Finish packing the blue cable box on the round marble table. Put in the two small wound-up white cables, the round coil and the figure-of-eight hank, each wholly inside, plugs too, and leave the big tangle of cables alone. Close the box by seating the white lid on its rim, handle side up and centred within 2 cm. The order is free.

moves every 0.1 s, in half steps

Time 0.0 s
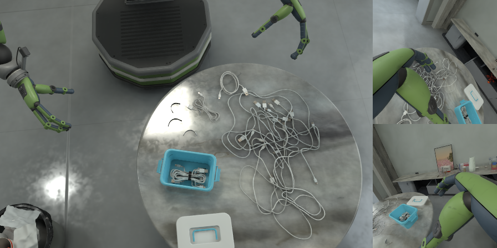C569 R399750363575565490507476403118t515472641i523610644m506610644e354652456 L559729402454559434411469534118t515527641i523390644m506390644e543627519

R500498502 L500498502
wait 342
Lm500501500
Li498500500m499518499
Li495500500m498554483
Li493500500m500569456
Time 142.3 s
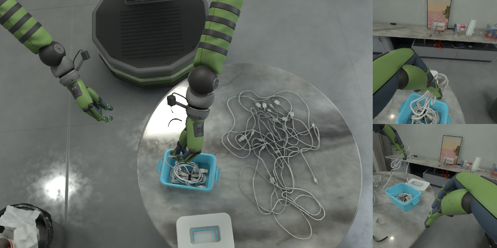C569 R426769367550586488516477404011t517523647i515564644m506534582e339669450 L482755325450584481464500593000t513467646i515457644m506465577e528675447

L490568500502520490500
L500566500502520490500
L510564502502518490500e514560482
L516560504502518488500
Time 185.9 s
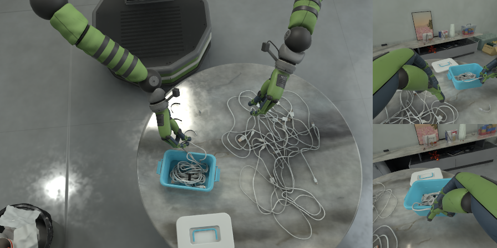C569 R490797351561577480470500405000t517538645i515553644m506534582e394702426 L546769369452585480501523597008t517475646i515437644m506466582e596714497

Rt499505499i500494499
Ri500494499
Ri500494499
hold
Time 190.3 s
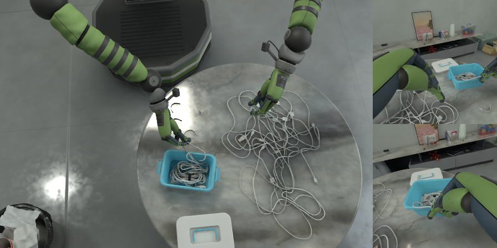C569 R490797351561577480470500405000t517540645i514548645m507534570e394702426 L546769369452585480501523597008t517475646i515437644m506466582e596714497

hold
hold
hold
hold
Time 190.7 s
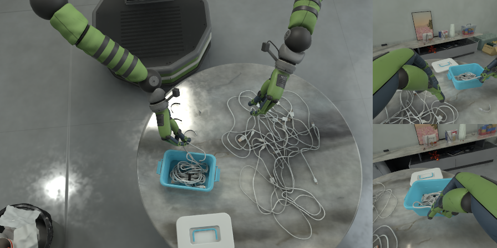C569 R490797351561577480470500405000t517540645i514548645m507534570e394702426 L546769369452585480501523597008t517475646i515437644m506466582e596714497

hold
hold
hold
hold
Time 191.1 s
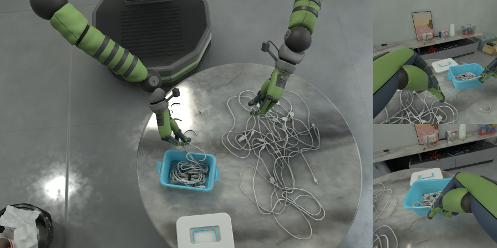C569 R490797351561577480470500405000t517540645i514548645m507534570e394702426 L546769369452585480501523597008t517475646i515437644m506466582e596714497

hold
hold
hold
hold
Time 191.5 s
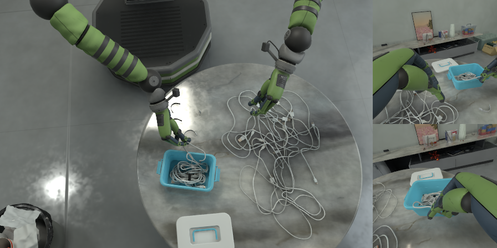C569 R490797351561577480470500405000t517540645i514548645m507534570e394702426 L546769369452585480501523597008t517475646i515437644m506466582e596714497

hold
hold
hold
hold
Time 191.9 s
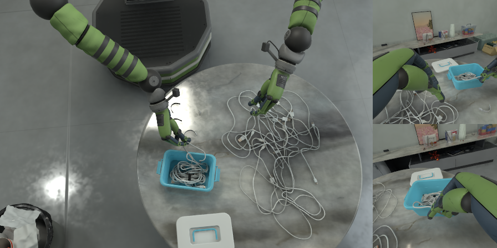C569 R490797351561577480470500405000t517540645i514548645m507534570e394702426 L546769369452585480501523597008t517475646i515437644m506466582e596714497

hold
hold
hold
hold
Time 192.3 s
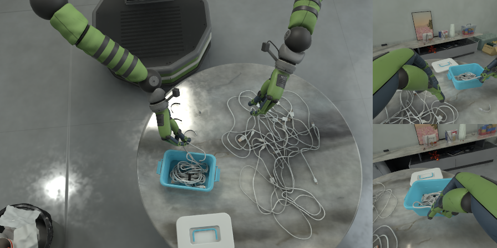C569 R490797351561577480470500405000t517540645i514548645m507534570e394702426 L546769369452585480501523597008t517475646i515437644m506466582e596714497

hold
hold
hold
hold
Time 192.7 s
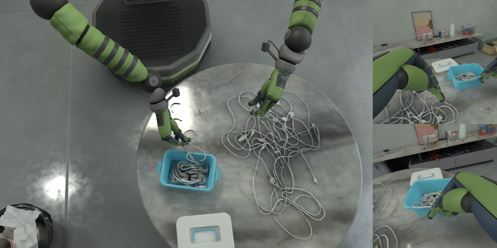C569 R490797351561577480470500405000t517540645i514548645m507534570e394702426 L546769369452585480501523597008t517475646i515437644m506466582e596714497

hold
hold
hold
hold
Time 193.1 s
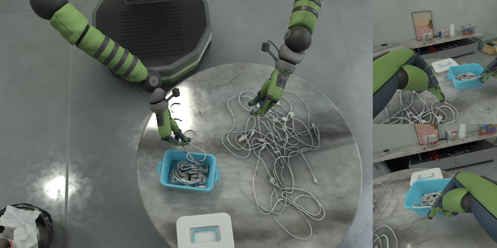C569 R490797351561577480470500405000t517540645i514548645m507534570e394702426 L546769369452585480501523597008t517475646i515437644m506466582e596714497

hold
hold
R500488488500504500500
R500478474500506500500
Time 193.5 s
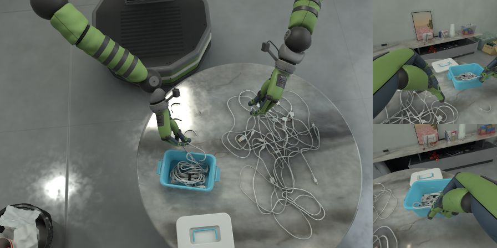C569 R490797350561577480469500405000t517540645i514548645m507534570e395702426 L546769369452585480501523597008t517475646i515437644m506466582e596714497

R501468462500510500500
R501466456500510502500t501534492
R501470450502512502500
R499476446502514502500
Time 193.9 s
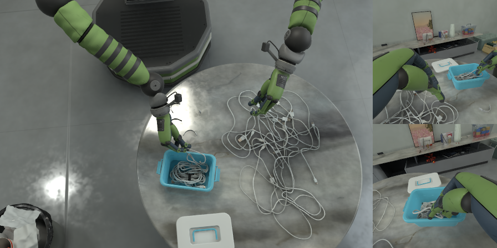C569 R491792343559577477464500407000t517540645i514548645m507534570e399700427 L546769369452585480501523597008t517475646i515437644m506466582e596714497

R497490442502514502500
R495500440500516504500
R497510438500516504500
R495518440500516504500
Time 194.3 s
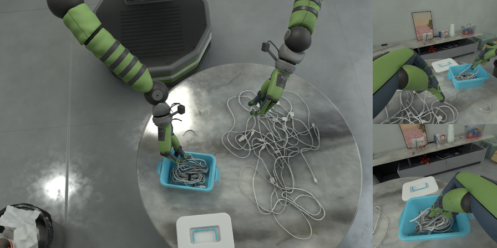C569 R490793332555579473456500410000t517540645i514548645m507534570e406704428 L546769369452585480501523597008t517475646i515437644m506466582e596714497

R495524444500516504500
R495530450500514502500
R497536462500512502500
R498540472500510502500
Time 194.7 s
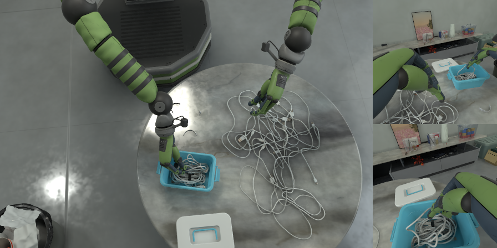C569 R489798325552580470450500414000t517540645i514548645m507534570e413714429 L546769369452585480501523597008t517475646i515437644m506466582e596714497

R498542482500508502500
R498544488500506502500
R498544492500506502500
R498544494
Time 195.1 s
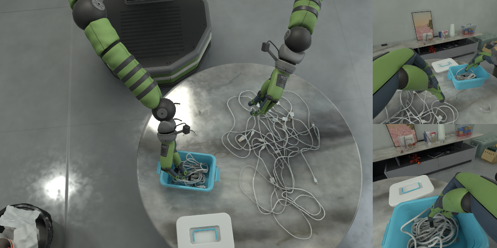C569 R489805322550581468447500415000t517540645i514548645m507534570e418723430 L546769369452585480501523597008t517475646i515437644m506466582e596714497

R498542494500504500500
R498538494500504500500
R498528498
R498514500
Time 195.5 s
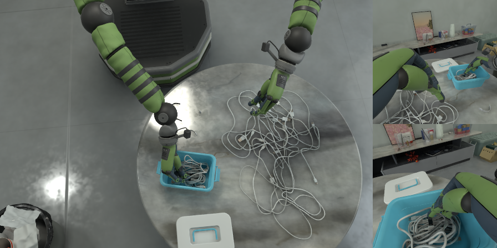C569 R489811321549581468445500416000t517540645i514548645m507534570e421731432 L546769369452585480501523597008t517475646i515437644m506466582e596714497

hold
hold
hold
hold
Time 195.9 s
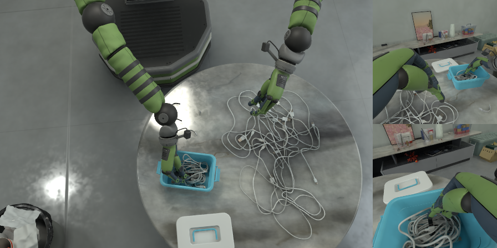C569 R489812321549581467445500417000t517540645i514548645m507534570e422732433 L546769369452585480501523597008t517475646i515437644m506466582e596714497

hold
hold
hold
hold
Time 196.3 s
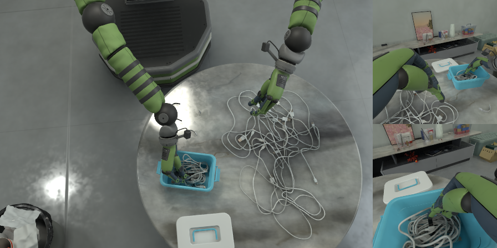C569 R489812321549581467445500417000t517540645i514548645m507534570e422732433 L546769369452585480501523597008t517475646i515437644m506466582e596714497

hold
hold
hold
hold
